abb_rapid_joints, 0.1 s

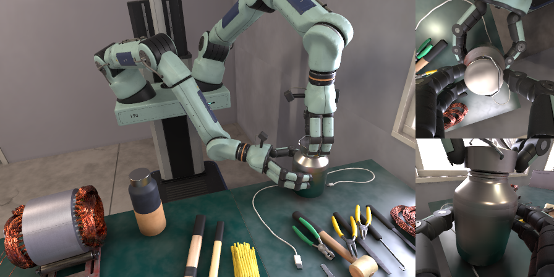R joints -31 84 -7 79 136 64 -104, 717 328 75, 59 80 -12, 80 -59 -1, 90, tips 0 -57 177, 15 55 178, -15 54 178. L joints 4 50 -2 59 -45 86 -42, 724 337 169, -4 1 -100, -95 31 4, 57, tips 0 40 176, 15 -39 178, -15 -39 178. Torso joints 479. Camera 1306 -52 576, -86 14 -49, 21 97 -9
T_ROB_R: MoveAbsJ [-30.7,83.7,-7.4,79.1,135.8,63.6,-103.9], vmax, fine, tool0;
T_ROB_R: g_MoveTo 89.5;
T_ROB_R: Set_thumb [0.0,-57.4,176.6];
T_ROB_R: Set_index [15.2,55.3,178.0];
T_ROB_R: Set_middle [-15.2,53.8,177.9];
T_ROB_L: MoveAbsJ [4.0,49.8,-2.3,59.3,-45.1,86.0,-41.6], vmax, fine, tool0;
T_ROB_L: g_MoveTo 56.9;
T_ROB_L: Set_thumb [0.0,40.3,176.1];
T_ROB_L: Set_index [15.2,-39.2,177.7];
T_ROB_L: Set_middle [-15.2,-39.2,177.7];
Set_torso [479.1];

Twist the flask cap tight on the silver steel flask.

T_ROB_R: MoveAbsJ [-30.7,83.7,-7.5,79.1,135.6,63.7,-104.2], vmax, fine, tool0;
T_ROB_R: g_MoveTo 74.5;
T_ROB_R: Set_thumb [0.0,-24.7,171.8];
T_ROB_R: Set_index [15.2,27.7,175.0];
T_ROB_R: Set_middle [-15.2,26.1,174.0];
T_ROB_L: MoveAbsJ [5.6,50.1,1.1,59.0,-47.9,86.8,-62.7], vmax, fine, tool0;
T_ROB_L: g_MoveTo 42.0;
T_ROB_L: Set_thumb [0.0,8.8,166.3];
T_ROB_L: Set_index [15.2,-14.6,171.8];
T_ROB_L: Set_middle [-15.2,-14.6,171.8];
